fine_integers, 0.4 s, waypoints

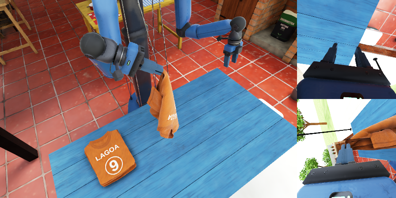R 501 -227 1280, 51 72 -47, -12 -48 -87, 3. L 435 329 983, 17 0 -98, 0 100 0, 56. Base. Camera 863 -468 1676, -55 28 -79, 54 84 -7
50070,-22721,128027,-20442,4500,-4835,276,43472,32873,98264,56,29669,-44,5600,0,0,0

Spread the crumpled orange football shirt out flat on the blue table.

50113,-21397,124373,-21015,4332,-4534,38,43469,32881,98261,56,29668,-46,5600,0,-1,1
